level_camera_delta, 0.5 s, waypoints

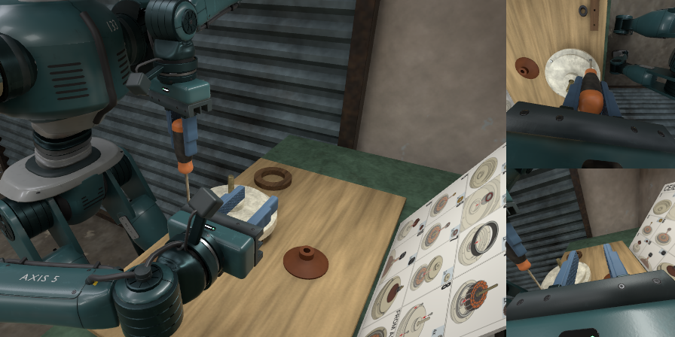R 3 296 433, 50 0 86, 86 0 -50, 44. L -122 284 589, 0 100 0, -73 -1 69, 29. Base. Camera 1318, 0 49 87, 100 0 0

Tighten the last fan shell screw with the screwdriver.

R500500500 L501482499500474499471 B500500500
